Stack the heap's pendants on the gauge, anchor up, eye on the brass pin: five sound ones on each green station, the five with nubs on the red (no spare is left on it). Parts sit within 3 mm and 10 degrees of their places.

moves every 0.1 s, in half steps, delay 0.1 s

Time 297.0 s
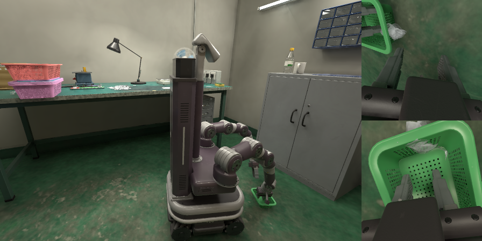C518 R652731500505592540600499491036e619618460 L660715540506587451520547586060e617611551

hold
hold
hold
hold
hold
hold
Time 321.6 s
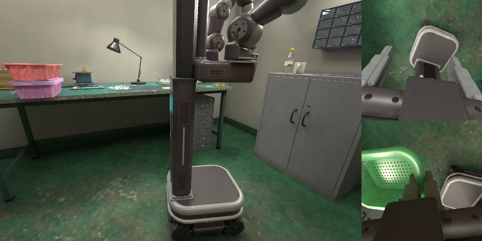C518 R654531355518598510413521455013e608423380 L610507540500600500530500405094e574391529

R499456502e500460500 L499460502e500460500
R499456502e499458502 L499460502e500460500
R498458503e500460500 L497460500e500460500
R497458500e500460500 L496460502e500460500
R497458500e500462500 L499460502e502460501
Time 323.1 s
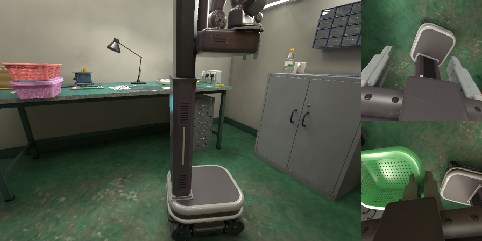C518 R654506355518598510413521455013e609398379 L611483540500600500530500405094e576366530

L497498500
hold
hold
hold
B498501504
B495504511
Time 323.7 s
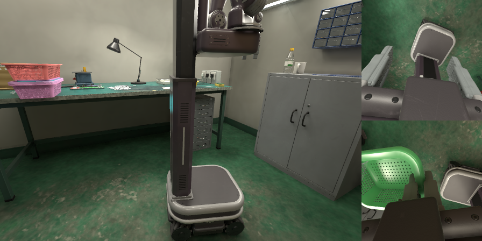C518 R654506355518598510413521455013e609398379 L610483540500600500530500405094e576366529

B491507519
B487511527
B483513536
R495496504 B479516544
B475518551
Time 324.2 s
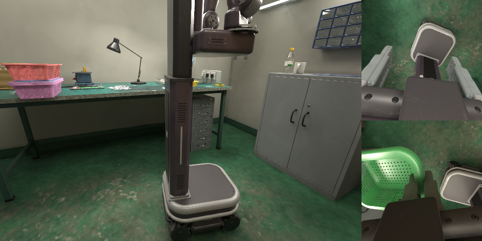C518 R658506372517598511418521447013e610397389 L596483551500600500540500408094e564366536

B472520557
B469522563
B467524568
B465526573
B463527577
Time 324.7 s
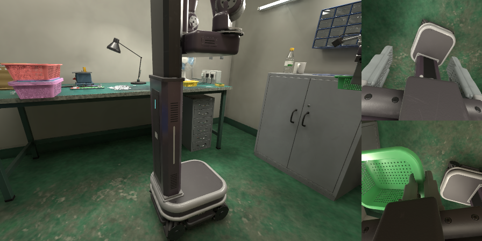C518 R659506411514598515433520429013e609397416 L557483572500600500560500420094e532366549

B461527579
B460527581
B459528582
B459529583
B460528582
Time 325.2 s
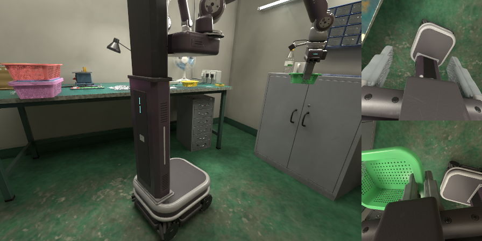C518 R647506462509598518457520412013e598397451 L502483584500600500581500441094e485366555

B461527581
B462527578
B463526575
B465525571
B468523566
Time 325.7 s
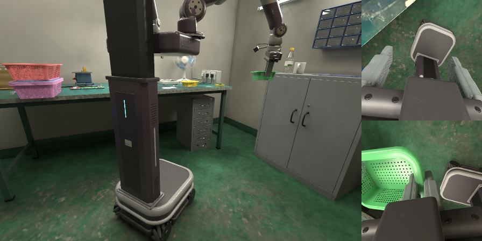C518 R621506505503598520485520403013e577397481 L447483580500600500595499468094e439366547

B471521560
B474519553
B478517547
B481514540
B485511532
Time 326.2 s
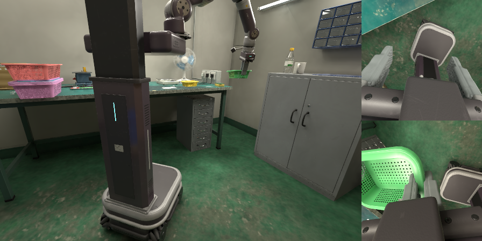C518 R596506530499598520505521402013e557398498 L410483567501600500599499488094e408366532

B489509524
B493506516
B496503507
B501504506
B505511514
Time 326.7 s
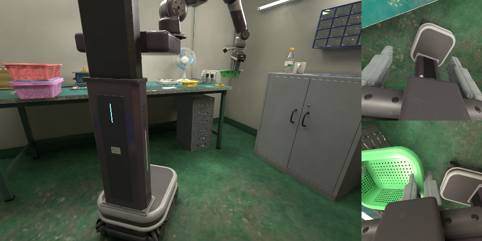C518 R587506537498598520511521403013e549398503 L399483561500600500600500495094e397366525

B510521527
B513531539
B516540550
B519547559
B521553566
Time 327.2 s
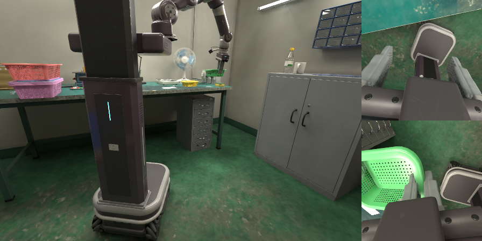C518 R563506566495598520524521405013e532397524 L373483565500600500600500508094e379366528

B522557571
B523560575
B524561578
B524560577
B523559574
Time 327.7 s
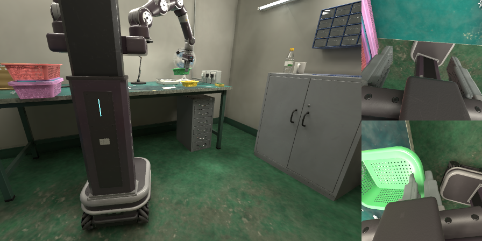C518 R501506614490598518550520416013e485397564 L319483561500600500594500535094e336366527

B521555569
B519549562
B517542554
B514534544
B511526533
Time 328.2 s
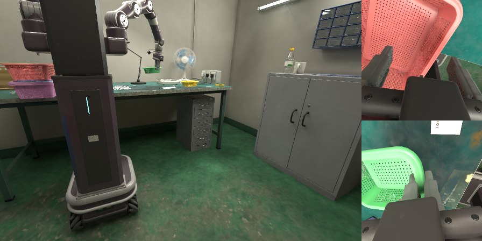C518 R440506640486598515568520430013e434397589 L276483545501600500583499556094e299366516

B507516520
B503506508
hold
hold
hold
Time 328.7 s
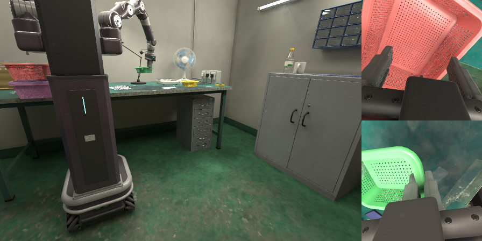C518 R427506644485598514571521433013e419397593 L268483541500600500580500560094e289366512

hold
hold
hold
hold
hold
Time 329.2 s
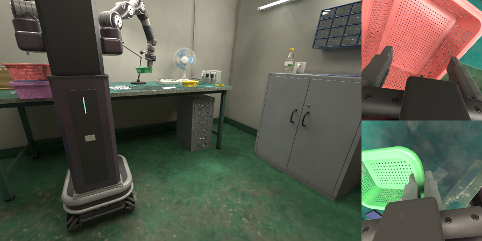C518 R427506644485598514571521433013e419397593 L267483541500600500580500560094e289366512

hold
hold
hold
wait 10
R500504503
R504514508502500501500
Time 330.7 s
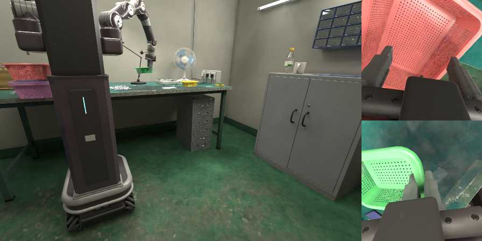C518 R427506644485598514571521433013e420397593 L268483541500600500580500560094e289366512

R510530517503498502500
R513542525505498504500
R515550529505498504500
R515552529506498505500
R512554524506496505500
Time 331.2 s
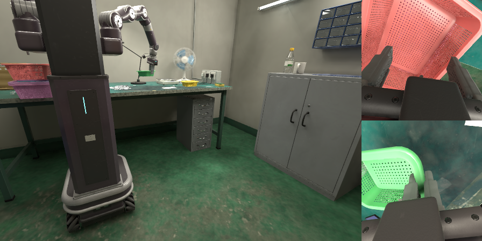C518 R430515650482597516572524434013e423408597 L268483541500600500580500560094e289366512

R508554516506498502500
R504554508504500501500
R500550503
R500542500
R500532497
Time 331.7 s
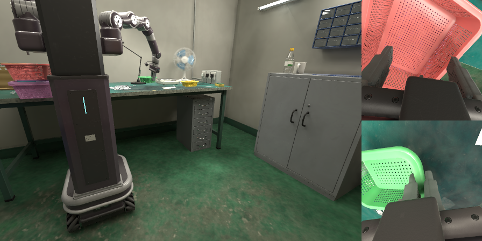C518 R432530654479596518572528436013e425424600 L268483541500600500580500560094e289366512

R500520497
R500510497
R500502497
hold
hold
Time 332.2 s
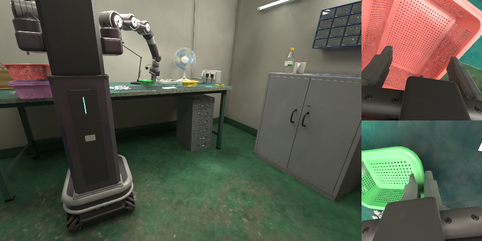C518 R432536654479596519572528436013e426429601 L268483541500600500580500560094e289366512

hold
hold
hold
hold
R498498499
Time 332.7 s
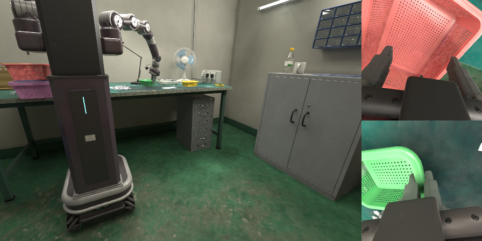C518 R432536654480596519572528436013e426429601 L268483541500600500580500560094e289366512

R498502499500498500500
R498504499
R498506499
R498506499
R500506497
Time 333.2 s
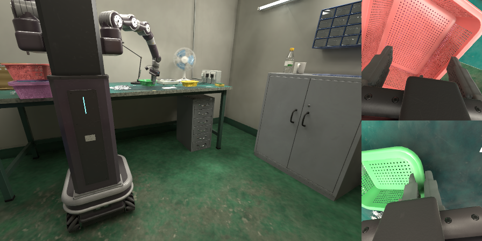C518 R432537655479596518573528437013e426431601 L268483541500600500580500560094e289366512

R500506497
R500506497
R498508496
R500508497
R500498497
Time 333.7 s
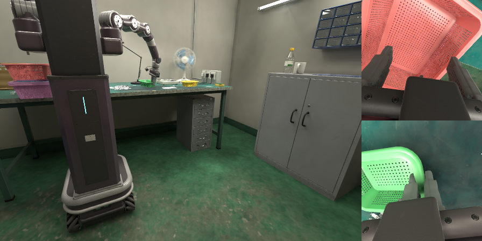C518 R432540655479596519573528437013e426433601 L267483541500600500580500560094e289366512

hold
hold
hold
hold
hold
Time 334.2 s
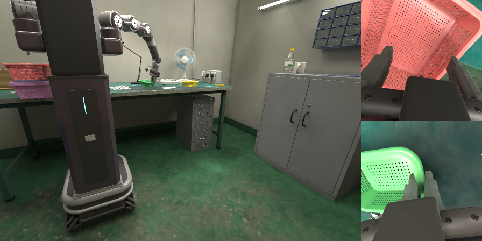C518 R432540655479596519572528437013e426433601 L268483541500600500580500560094e289366512

hold
hold
hold
hold
hold
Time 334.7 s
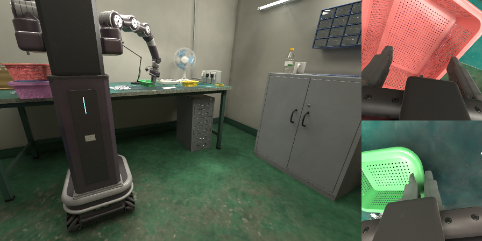C518 R432540655479596518573528437013e426433601 L267483541500600500580500560094e289366512

hold
hold
hold
hold
hold
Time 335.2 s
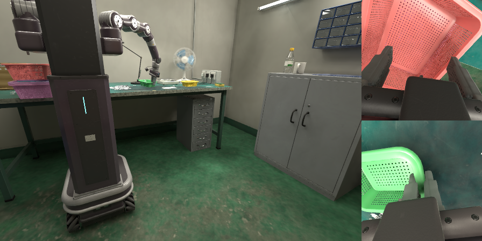C518 R432540655479596519572528437013e426433601 L268483541500600500580500560094e289366512

hold
hold
hold
hold
hold
hold
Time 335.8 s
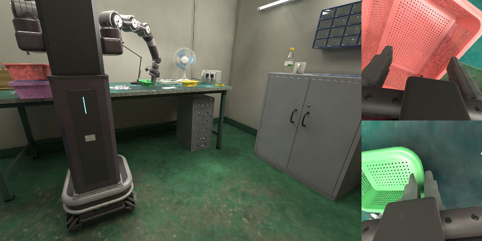C518 R432540655479596518573528437013e426433601 L268483541500600500580500560094e289366512

hold
R498498499500500500521
hold
hold
R500496497
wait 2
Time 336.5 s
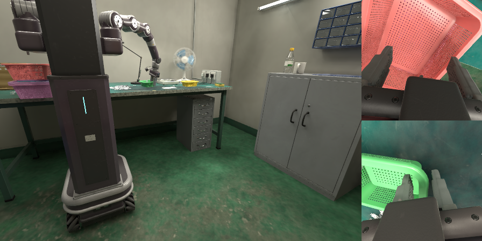C518 R432540655479596518573528437034e426433601 L268483541500600500580500560094e289366512

R500494497
R501488496
R502476494
R507462490
R511448488
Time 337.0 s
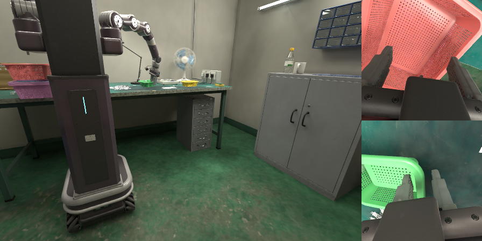C518 R432537654479596518573528437034e426430601 L268483541500600500580500560094e289366512

R515438484
R516438482
R516444482
R514456485
R510470487
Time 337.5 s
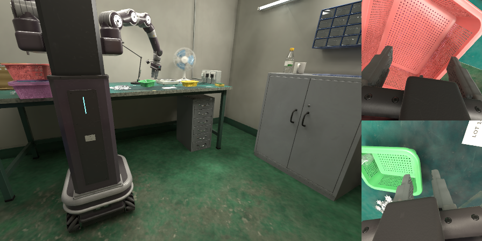C518 R436523650480596519572528437034e428416597 L267483541500600500580500560094e289366512

R506482492
hold
hold
hold
hold
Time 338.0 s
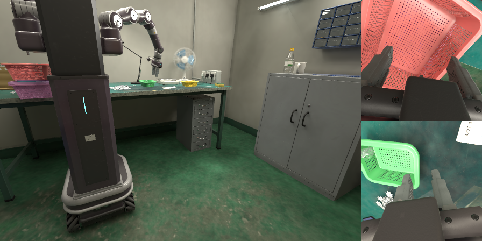C518 R438519649479596518573528437034e429413596 L268483541500600500580500560094e289366512

hold
hold
R498496496
hold
hold
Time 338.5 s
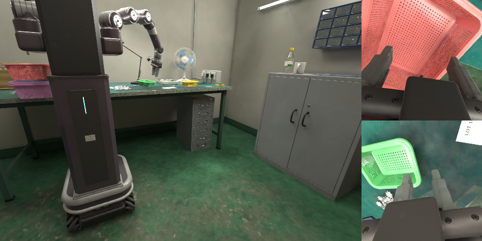C518 R438519649479596518573528437034e429413596 L268483541500600500580500560094e289366512

R500498497
hold
hold
hold
hold
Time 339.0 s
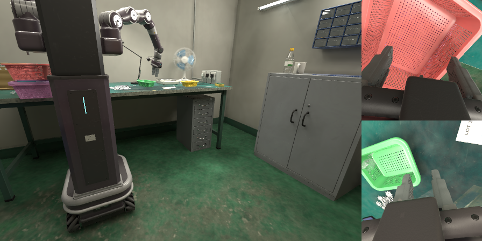C518 R438519649479596518573528437034e429413596 L268483541500600500580500560094e289366512

hold
hold
hold
hold
hold
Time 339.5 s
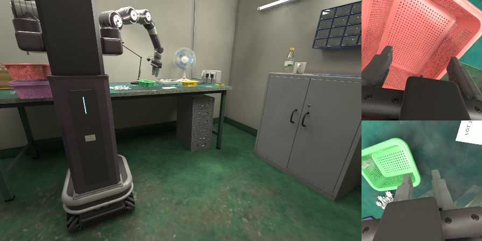C518 R438519649479596518573528437034e429413596 L268483541500600500580500560094e289366512

hold
hold
hold
hold
hold
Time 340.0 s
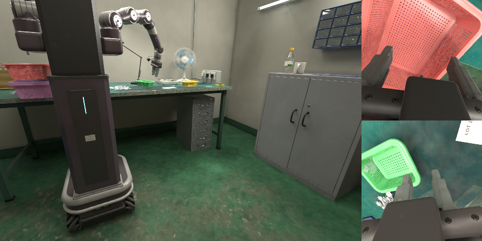C518 R438519649479596518573528437034e429413596 L268483541500600500580500560094e289366512

hold
hold
hold
hold
hold
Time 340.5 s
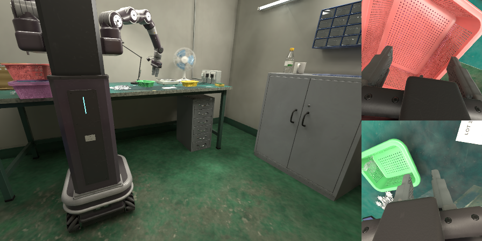C518 R438519649479596518573528437034e429413596 L268483541500600500580500560094e289366512

hold
hold
hold
hold
hold
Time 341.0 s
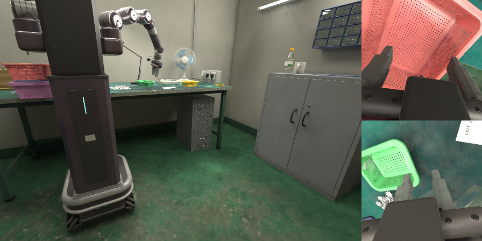C518 R438519649479596518573528437034e429413596 L268483541500600500580500560094e289366512

hold
hold
hold
hold
hold
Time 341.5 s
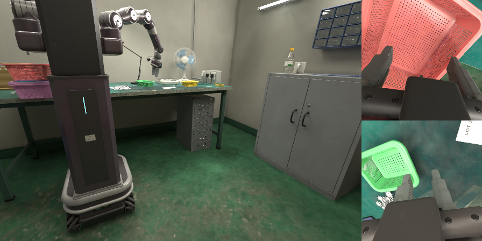C518 R438519649479596518573528437034e429413596 L268483541500600500580500560094e289366512

hold
hold
hold
hold
hold
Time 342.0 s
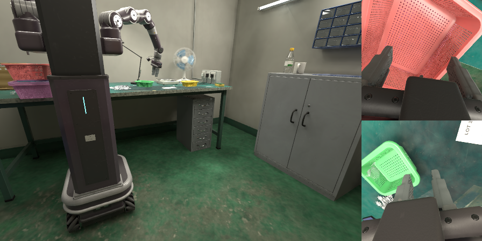C518 R438519649479596518573528437034e429413596 L268483541500600500580500560094e289366512

hold
hold
R496502502501494498516
R490510507500484497500
R478520516498470496500
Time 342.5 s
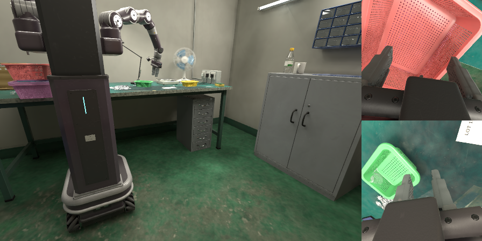C518 R438519649479596518574527438039e428413596 L268483541500600500580500560094e289366512

R469530524498460493500
R467534527496454492500
R469538524496456495500
R474544518500472497500
R482548511501490498500
